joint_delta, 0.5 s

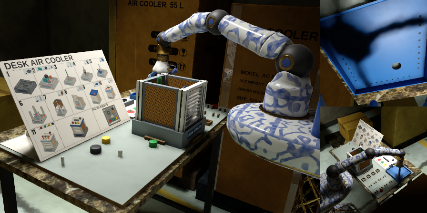R joints 19 67 1 47 -1 65 -64, 665 -198 59, 2 1 -100, 70 72 2, 142, tips 0 -106 130, 92 53 132, -92 53 131. Torso joints 540. Base. Camera -36 998 437, 48 -82 -32, -85 -52 6

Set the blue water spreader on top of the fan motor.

R498514500498500487502500t500512509i489493508m511493508
